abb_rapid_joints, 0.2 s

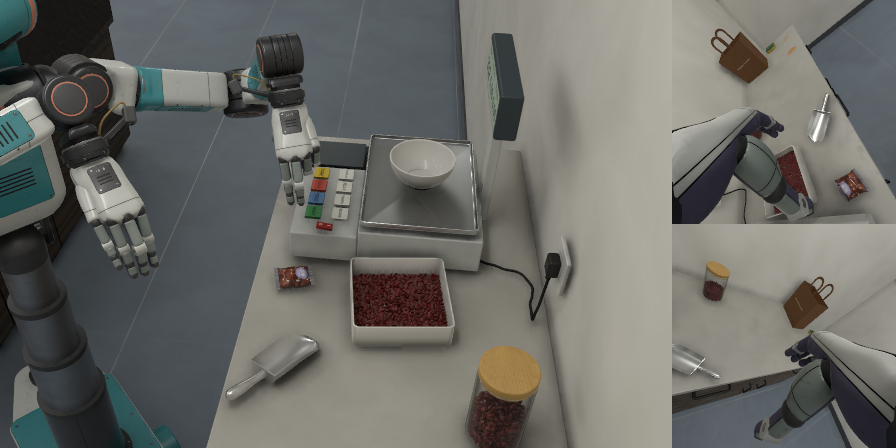R joints 107 13 -81 108 -108 100 -88, 443 86 389, 0 0 -100, 100 0 0, 93, tips 15 -10 122, 21 103 119, 4 105 123, -13 105 119, -28 101 98. L joints 12 68 24 117 83 -101 -8, 380 421 323, -8 14 -99, -88 46 14, 93, tips 15 10 122, 23 -103 119, 6 -105 123, -9 -31 78, -19 -32 70. Torso joints 515. Camera 1237 -175 1089, -59 49 -64, 63 78 1
T_ROB_R: MoveAbsJ [107.2,12.9,-80.5,108.3,-108.1,100.4,-87.9], vmax, fine, tool0;
T_ROB_R: g_MoveTo 93.1;
T_ROB_R: Set_thumb [14.8,-9.7,122.0];
T_ROB_R: Set_index [21.3,103.4,119.1];
T_ROB_R: Set_middle [3.9,105.1,122.9];
T_ROB_R: Set_ring [-12.6,105.4,119.5];
T_ROB_R: Set_little [-28.4,101.5,98.4];
T_ROB_L: MoveAbsJ [11.9,68.3,24.2,117.3,82.9,-101.2,-7.7], vmax, fine, tool0;
T_ROB_L: g_MoveTo 93.1;
T_ROB_L: Set_thumb [15.0,9.9,122.0];
T_ROB_L: Set_index [23.4,-103.4,119.1];
T_ROB_L: Set_middle [5.9,-104.9,122.9];
T_ROB_L: Set_ring [-8.6,-31.0,78.4];
T_ROB_L: Set_little [-18.6,-32.4,70.5];
Set_torso [515.4];

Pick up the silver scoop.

T_ROB_R: MoveAbsJ [107.2,12.9,-80.5,108.3,-108.1,100.4,-88.0], vmax, fine, tool0;
T_ROB_L: MoveAbsJ [18.1,66.0,13.7,115.0,82.5,-100.9,-19.6], vmax, fine, tool0;
T_ROB_L: Set_thumb [15.0,9.7,122.0];
T_ROB_L: Set_index [22.8,-103.4,119.1];
T_ROB_L: Set_middle [5.5,-104.9,122.9];
T_ROB_L: Set_ring [-8.6,-30.9,78.2];
T_ROB_L: Set_little [-18.2,-32.6,70.6];
